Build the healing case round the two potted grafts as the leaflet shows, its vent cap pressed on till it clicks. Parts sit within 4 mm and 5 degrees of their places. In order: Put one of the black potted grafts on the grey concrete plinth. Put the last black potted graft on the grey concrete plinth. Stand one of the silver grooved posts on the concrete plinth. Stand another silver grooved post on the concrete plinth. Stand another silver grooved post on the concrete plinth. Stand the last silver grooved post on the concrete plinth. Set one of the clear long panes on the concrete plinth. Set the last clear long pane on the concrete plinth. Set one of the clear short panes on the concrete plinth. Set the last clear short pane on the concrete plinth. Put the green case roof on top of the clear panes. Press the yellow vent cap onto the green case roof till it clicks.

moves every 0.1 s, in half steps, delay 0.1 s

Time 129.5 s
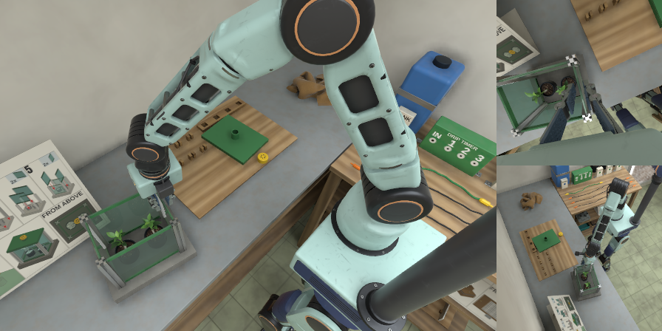C551 R455661353490598514583500556029e527533334

R526454562502518500500
R539484589504524500527
R544510600504528498500
R544522598502528500500
R544530596502528500500
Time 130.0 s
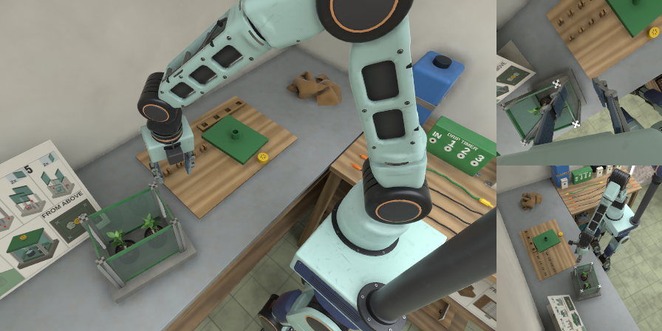C551 R465657375493598518593500537062e531531339

R544534596504528500500
R541538592504526500500
R541538592504526500500
R543536592504526500500
R541536592504526502500
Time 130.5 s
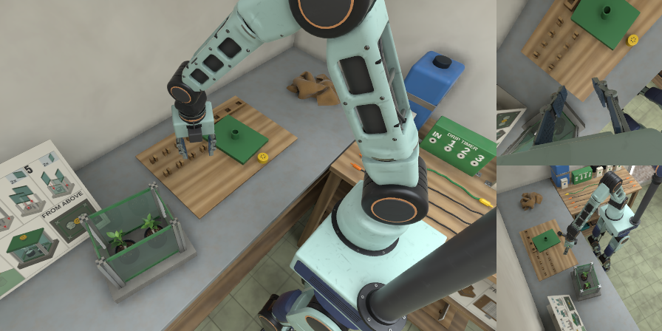C551 R476667401499598521599499512062e526536349

R541536592504528502500
R541536594504528500500
R541536592504526500500
R543536594504526500500
R541536594504526502500
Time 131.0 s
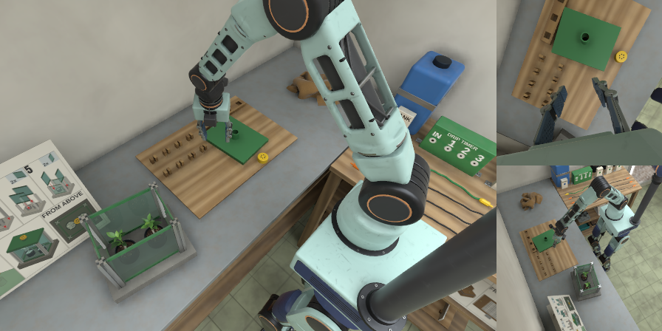C551 R488677426505597523599499487062e521545362

R542536596506528501500
R541538592504528500500
R539534587504524500500
R533528569504520502500
R521518546504512502500
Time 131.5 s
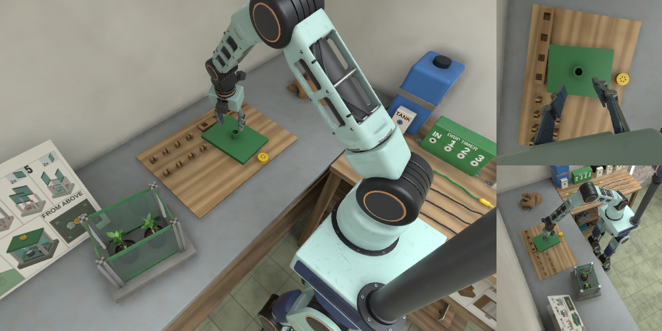C551 R498686449510596524594499465062e518557376

R508508523502506500500
R503502508
hold
hold
hold
